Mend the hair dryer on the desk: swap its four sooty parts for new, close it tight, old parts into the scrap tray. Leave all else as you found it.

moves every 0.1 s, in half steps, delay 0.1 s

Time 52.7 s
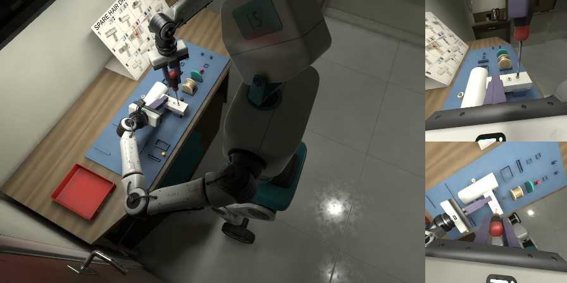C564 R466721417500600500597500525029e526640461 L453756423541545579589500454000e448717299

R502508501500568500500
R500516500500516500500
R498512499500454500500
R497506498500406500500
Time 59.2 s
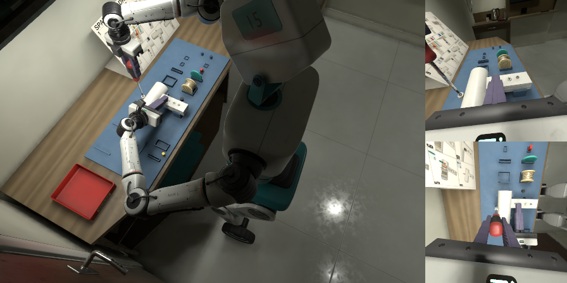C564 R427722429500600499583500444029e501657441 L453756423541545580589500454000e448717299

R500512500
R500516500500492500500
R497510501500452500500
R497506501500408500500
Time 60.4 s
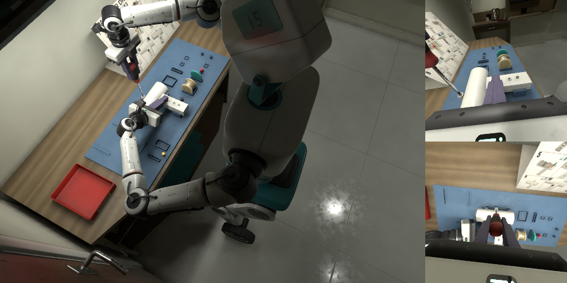C564 R426724428500600500542500591029e499661442 L453756423541545579589500454000e448717299

hold
R499506502500498500500
hold
hold
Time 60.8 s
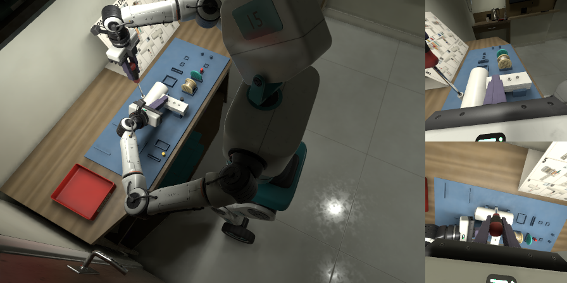C564 R426724428500600500540500592029e499661442 L453756423541545579589500454000e448717299

R498506499500450500500
R499506497500402500500
R501506498500384500500
R501506498500382500500
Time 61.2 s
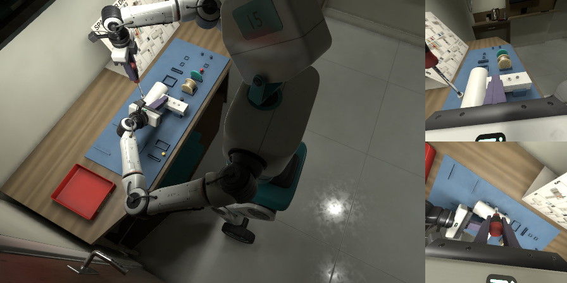C564 R426724428500600500484500599029e499662443 L453756423541545579589500454000e448717299

R501506498500380500500
R503506499500380500500e503502507
R502506501500382500500
R502506501500382500500
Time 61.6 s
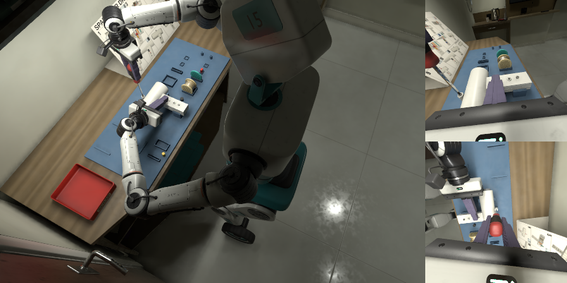C564 R427724427500600500413500549029e500663444 L453756423541545580589500454000e448717299

R502506501500382500500
R502506501500380500500
R501506503500380500500
R501506503500382500500
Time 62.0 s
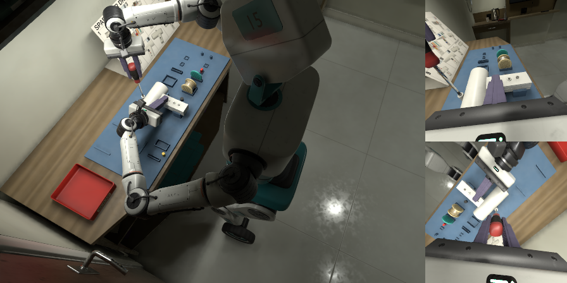C564 R427724428500600500407500463029e500665446 L453756423541545579589500454000e448717299

R501506503500382500500
R501506503500388500500
R499506502500430500500
R499506502500474500500
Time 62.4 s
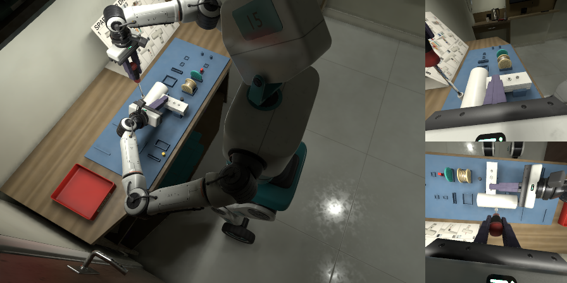C564 R427724428500600500455500411029e500666447 L453756423541545579589500454000e448717299

hold
hold
R498498499
R498488499500508500500
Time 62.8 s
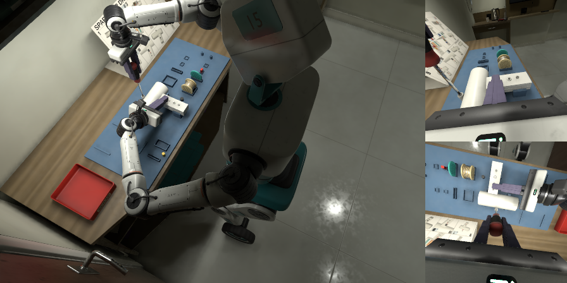C564 R427724428500600500457500410029e500666446 L453756423541545579589500454000e448717299

R498488499500550500500
R499494497500594500500e502486494
R499498497500612500500
R497500498499616502500
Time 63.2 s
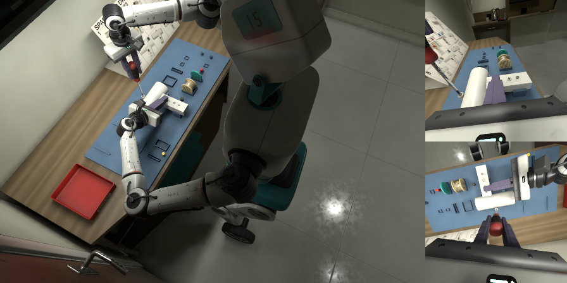C564 R427722428500600501415500448029e500664445 L453756423541545579589500454000e448717299

R496500499497616501500
R497500501498616499500
R498500499500616500500
R497500501500618500500
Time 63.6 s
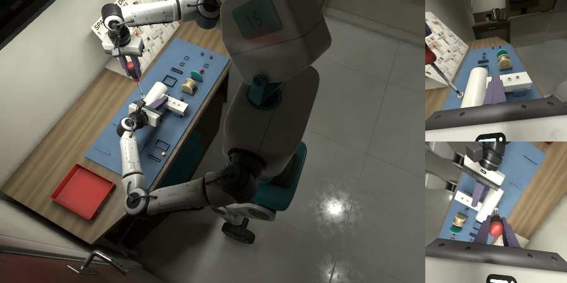C564 R427722427500600500406500533029e499663444 L453756423541545579589500454000e448717299

R497498501500618500500
R497500501500616500500e501490491
R499500502500616500500
R498500503499618502500
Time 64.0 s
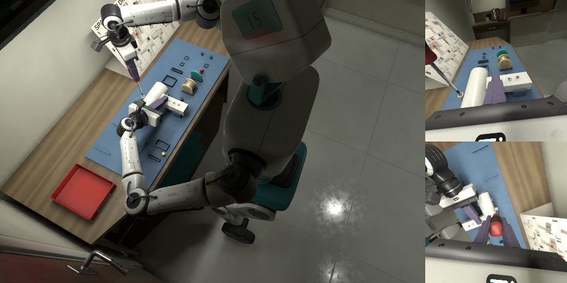C564 R426722428500600500466500594029e499662442 L453756423541545580589500454000e448717299

R498500503500618500500
R499500504500616500500
R499500502500616500500
R501500503500618500500
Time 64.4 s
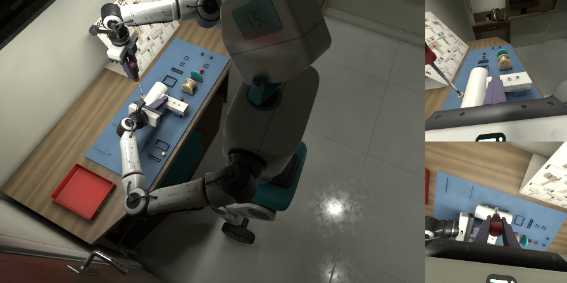C564 R426722428500600500551500586029e500660442 L453756423541545579589500454000e448717299

R501502503500618500500
R501500503500616500500e503488495
R502500501498616499500
R503498499498616499500
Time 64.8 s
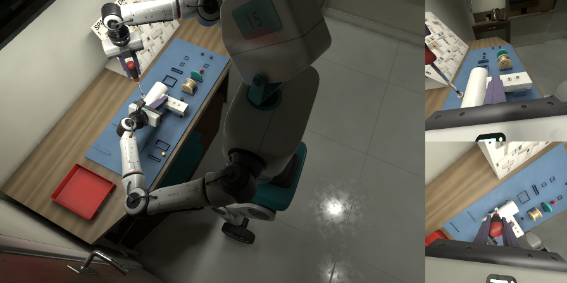C564 R426722429500600500599500515029e500658441 L453756423541545579589500454000e448717299

R502500501500618500500
R502502501500610500500
R503510499500568500500
R502516501500516500500
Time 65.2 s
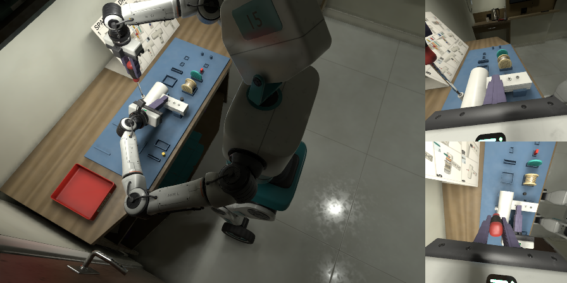C564 R427723429500600500583500445029e501657441 L453756423541545579589500454000e448717299

R499512502498454499500
R497506501498406499500
R497506498500386500500
R497506498500382500500e498506499
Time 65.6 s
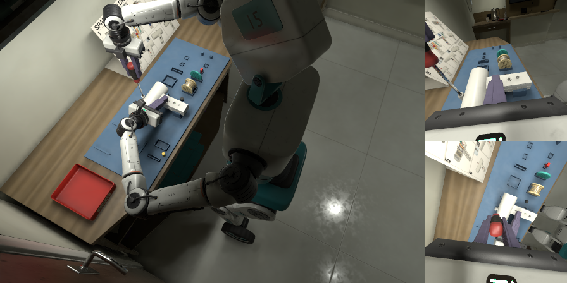C564 R426724429500600500600500497029e500659442 L453756423541545579589500454000e448717299

R498506499500380500500
R498506499500380500500
R499506497500380500500
R498506499500382500500
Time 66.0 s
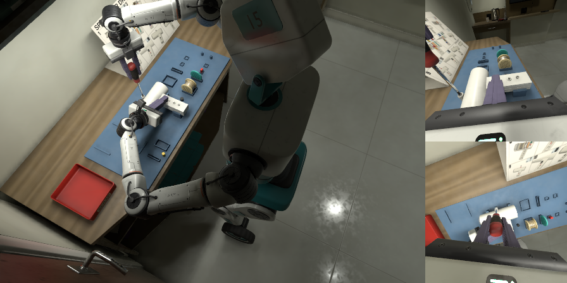C564 R426723428500600500565500576029e500660442 L453756423541545579589500454000e448717299

R501506498498382499500
R501506498499380497500
R501506498501380498500
R503506499500380500500
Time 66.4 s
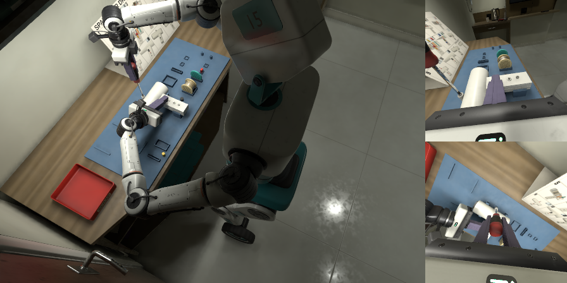C564 R426723428500600501483499598029e499662443 L453756423541545579589500454000e448717299

R502506501498380499500
R502506501501382498500
R502506501501382498500
R501506503500380500500
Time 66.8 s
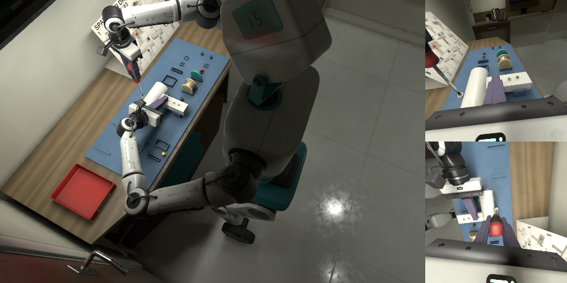C564 R427723427500600501413499549029e500664444 L453756423541545579589500454000e448717299

R501506503500380500500e501504506
R501506503500382500500
R499506502500382500500
R499506502500380500500
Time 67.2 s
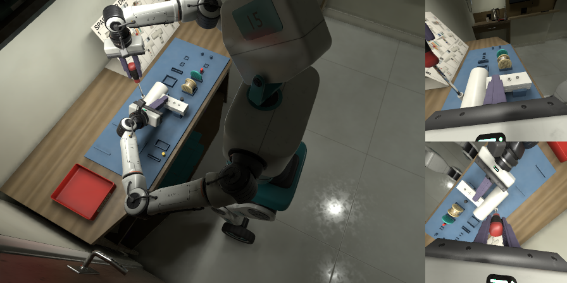C564 R427723428500600500407500464029e500665445 L453756423541545579589500454000e448717299

R499506502500380500500
R499506502500388500500
R499506502500430500500
R499506502500474500500
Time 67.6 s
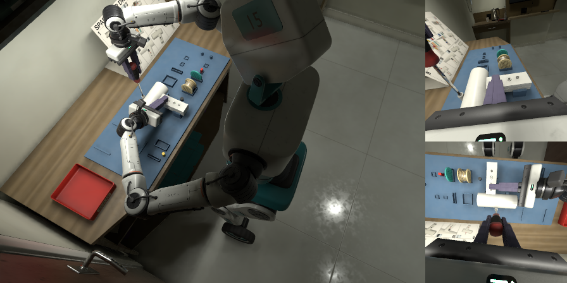C564 R427723428500600500455500411029e499666446 L453756423541545579589500454000e448717299

hold
hold
R500496500
R500488500500508500500
R500488500500548500500
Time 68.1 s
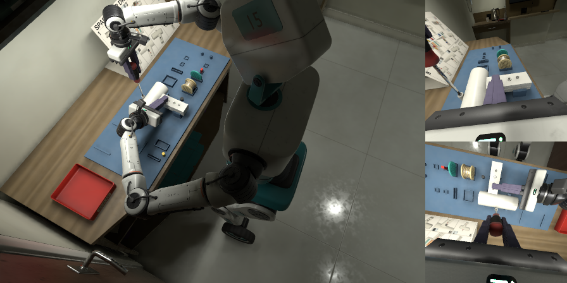C564 R427723428500600500457500410029e499666446 L453756423541545580589500454000e448717299

R499494497500592500500
R499500497499612502500e503486499
R498500499499616502500
R497500501500618500500
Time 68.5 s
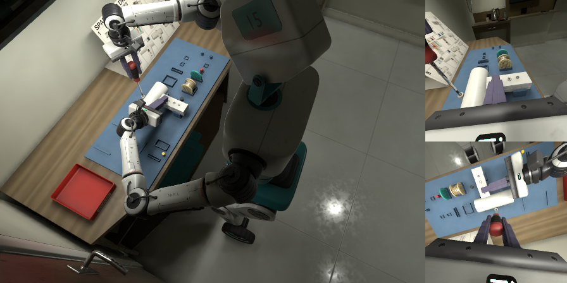C564 R427722428500600500410500457029e500663445 L453756423541545580589500454000e448717299

R497500498498618499500
R496500499500616500500
R497500501500616500500
R497500501499618502500
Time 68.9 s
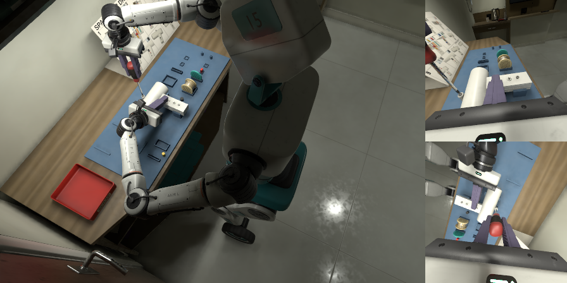C564 R427722428500600500410500543029e499663443 L453756423541545579589500454000e448717299

R497500501499618502500
R498500503500616500500
R498500503500616500500
R499500502500616500500
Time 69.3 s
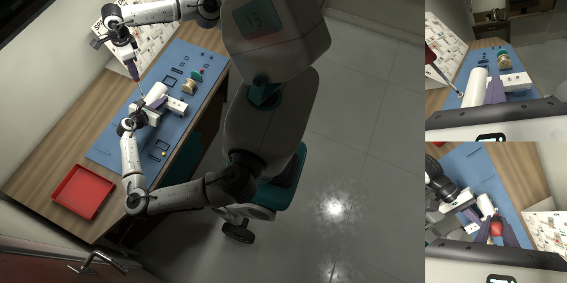C564 R426722428500600500476500597029e499662442 L453756423541545579589500454000e448717299

R499500502500618500500e501488491
R499500502500618500500
R501500503500616500500
R501500503500616500500
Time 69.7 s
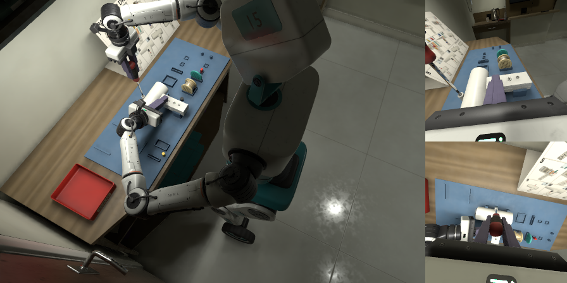C564 R426722428500600500560500580029e500660441 L453756423541545579589500454000e448717299

R501500503498618499500
R502500501500618500500
R503500502500616500500
R503500502500616500500
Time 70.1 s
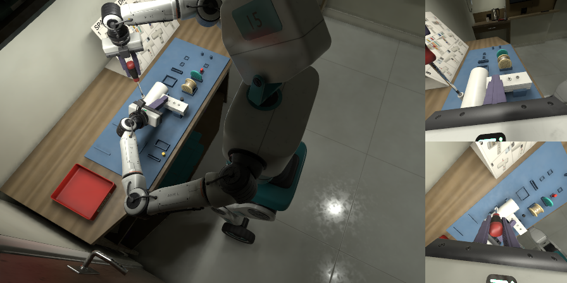C564 R426722429500600500600500504029e500658441 L453756423541545579589500454000e448717299

R502502501498610499500
R500508500498568499500
R500514500500516500500
R500512500500454500500e501500503
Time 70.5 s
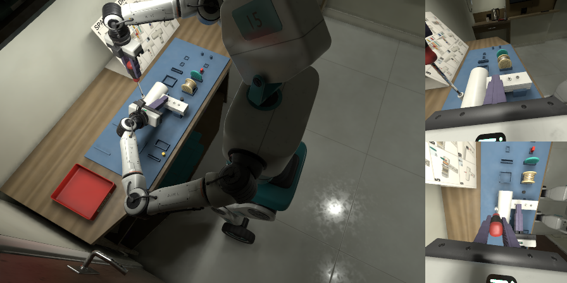C564 R427723429500600500583500445029e501658441 L453756423541545580589500454000e448717299

R497508501500406500500
R498506499500386500500
R498506499500382500500
R498506499500382500500
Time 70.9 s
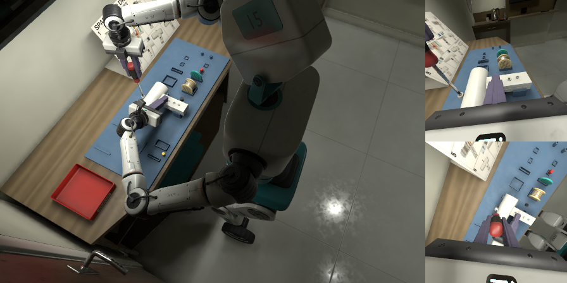C564 R426723429500600500600500509029e500659442 L453756423541545579589500454000e448717299

R498506499501382498500
R498506499501382498500
R498506499500380500500
R500506500498380499500
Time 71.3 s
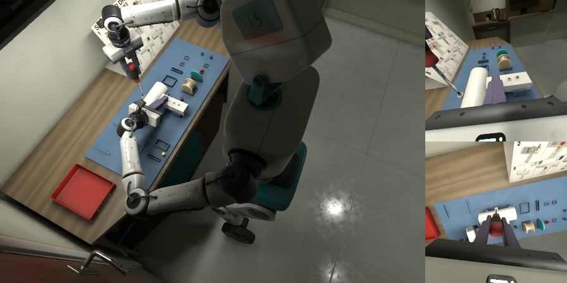C564 R426723428500600501556499583029e500661442 L453756423541545580589500454000e448717299

R501506498500382500500
R501506498500382500500
R502506501500380500500
R502506501501380498500e501504503
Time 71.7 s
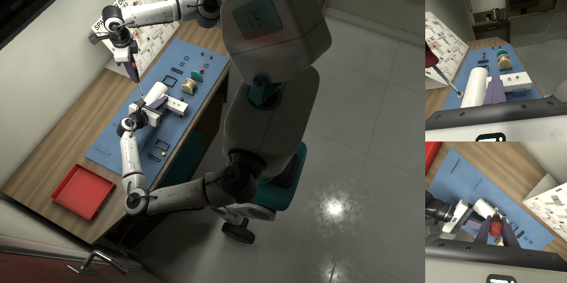C564 R426723428500600500472500596029e500663444 L453756423541545579589500454000e448717299

R500506500501382498500
R500506500501382498500
R502506501500382500500
R501506503500382500500
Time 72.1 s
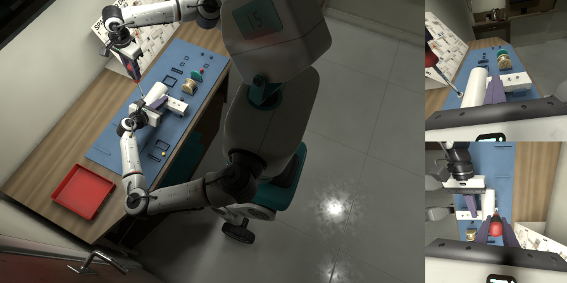C564 R427723428500600500408500539029e500664445 L453756423541545579589500454000e448717299

R501506503500380500500
R501506503500380500500
R499506502500382500500
R499506502500382500500
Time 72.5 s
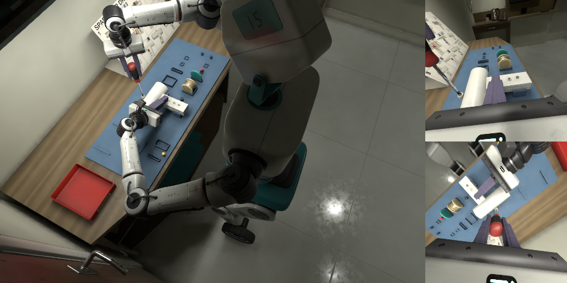C564 R427723428500600500412500453029e499665446 L453756423541545579589500454000e448717299

R499506502500390500500
R499506502500430500500
R499506502500474500500
hold
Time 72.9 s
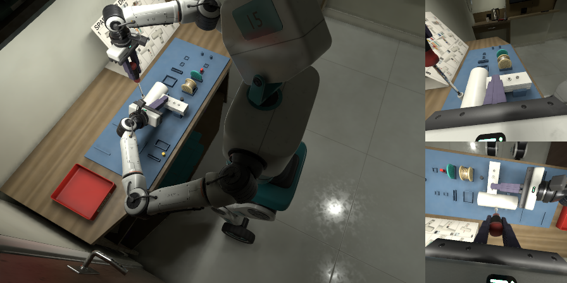C564 R427723428500600500457500410029e499666446 L453756423541545579589500454000e448717299

R498506499
hold
R500496500
R500488500499508502500
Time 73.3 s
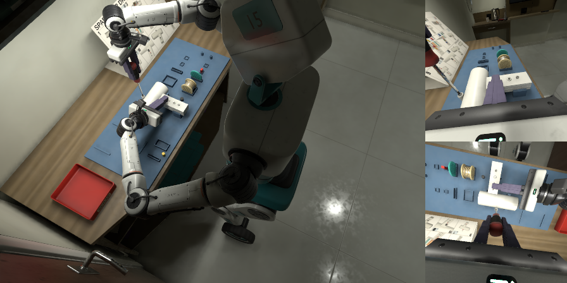C564 R427723428500600500457500410029e499666446 L453756423541545579589500454000e448717299

R500488500499548502500e503486499
R499496497500592500500e503484492
R499500497500612500500
R497500498498616499500
